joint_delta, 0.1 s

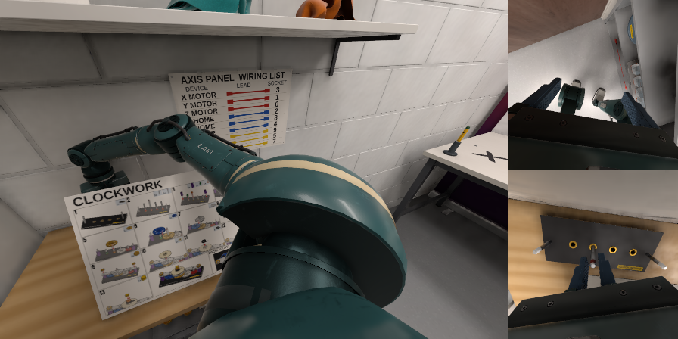R joints 93 32 -115 46 109 -75 40, 612 -345 868, 0 0 -100, -49 -87 0, 19. L joints 4 27 -48 114 18 -89 60, 292 112 665, 10 -6 -99, 13 -99 7, 110. Torso joints 367. Base. Head -72 34. Camera 57 -84 1313, 25 -78 -57, -95 -31 0

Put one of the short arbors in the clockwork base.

R537506482516516480503500 L500500500499500500500500 E501500
